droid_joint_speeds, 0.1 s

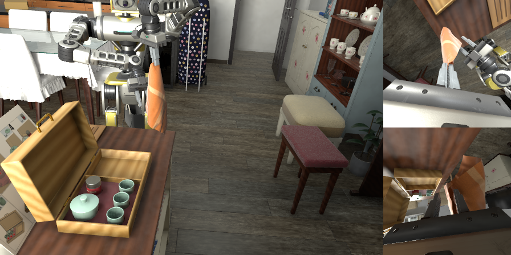R joints 81 3 -100 99 -150 75 88, 470 120 191, 70 26 -66, -35 94 0, 33. L joints 127 19 -122 67 -54 97 165, 507 168 393, -8 12 -99, -79 -61 -1, 3. Torso joints 475. Base. Camera 1645 204 726, -87 10 -48, 8 100 6

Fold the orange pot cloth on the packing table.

[0.01, 0.00, 0.02, -0.06, 0.03, -0.05, -0.05, 0.73, 0.00, 0.00, 0.00, 0.00, 0.00, 0.00, 0.00, 0.95, 0.000, 0.000, 0.000, 0.00]
